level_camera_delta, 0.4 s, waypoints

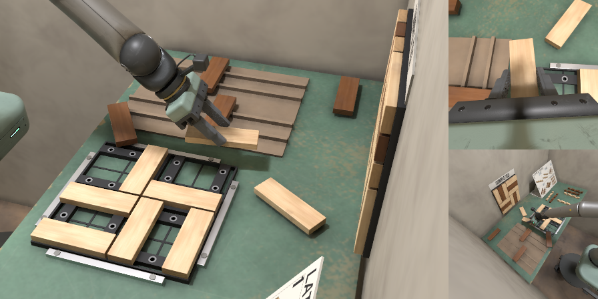R -11 682 885, 67 74 -8, -14 2 -99, 45. Camera 765, 0 64 77, 100 1 0

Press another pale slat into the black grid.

R454518474497516498490
